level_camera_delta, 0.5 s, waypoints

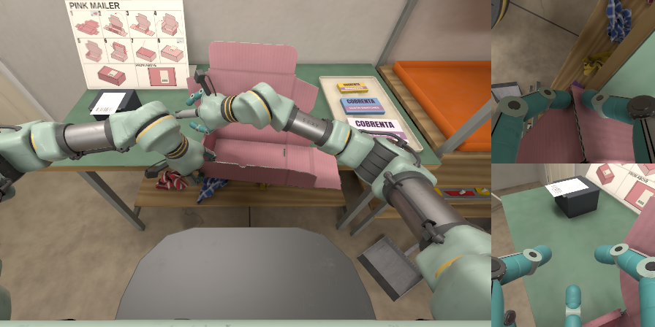R -159 389 471, -80 43 41, 59 46 67, 51, tips 0 -34 146, 29 17 146, -29 17 147. L -121 498 361, 20 94 27, -84 3 54, 14, tips 0 18 144, 12 -4 143, -12 -7 142. Base. Head 0 52. Camera 525, 0 79 61, 100 0 0

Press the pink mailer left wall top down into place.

R505509501501506500501t500500500i500500500m500500500 L500500500500500500487t501488494i494508495m505507496 B500500500
